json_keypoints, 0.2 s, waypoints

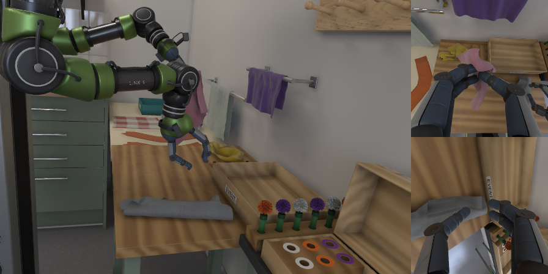R 403 -86 137, 54 1 -84, 84 -8 54, 33, tips 0 -26 146, 12 24 147, -12 24 147. L 417 165 333, 69 1 -72, 0 -100 -1, 0, tips 0 7 143, 12 -8 145, -12 -8 145. Camera 199 -919 455, 25 93 -28, 97 -23 10
{"right": {"points": [337.7, -87.0, 237.3, 381.1, -84.1, 122.4, 425.1, -88.4, 150.9], "thumb": [0.0, -25.5, 145.9], "index": [11.5, 24.2, 146.7], "middle": [-11.5, 24.2, 147.0]}, "left": {"points": [334.6, 163.8, 420.1, 417.3, 155.1, 333.1, 417.2, 175.1, 333.3], "thumb": [0.0, 6.8, 142.7], "index": [11.5, -8.4, 144.8], "middle": [-11.5, -7.9, 144.7]}}

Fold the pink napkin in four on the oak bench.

{"right": {"points": [337.7, -87.0, 237.4, 381.0, -84.1, 122.4, 425.1, -88.4, 151.0], "thumb": [0.0, -25.6, 145.8], "index": [11.5, 24.3, 146.7], "middle": [-11.5, 24.3, 146.9]}, "left": {"points": [337.5, 168.7, 433.6, 425.8, 159.2, 352.2, 425.7, 179.2, 352.2], "thumb": [0.0, -4.0, 137.5], "index": [11.5, 0.3, 141.5], "middle": [-11.5, 0.1, 141.4]}}
